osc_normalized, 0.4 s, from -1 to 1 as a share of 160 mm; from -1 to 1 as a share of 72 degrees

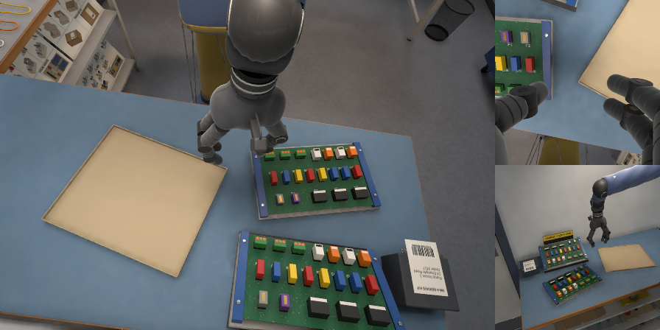R 750 -62 224, 1 -4 -100, 0 -100 4, 65, tips 0 -44 177, 15 43 178, -15 43 178. Camera 986 -112 657, -42 13 -90, 12 99 9

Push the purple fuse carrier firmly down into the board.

[-0.107, -0.224, 0.085, 0.033, -0.001, 0.003, 0.14, 0.000, 0.000, 0.000, 0.000, 0.000, 0.000, 0.000, 0.000, 0.000]
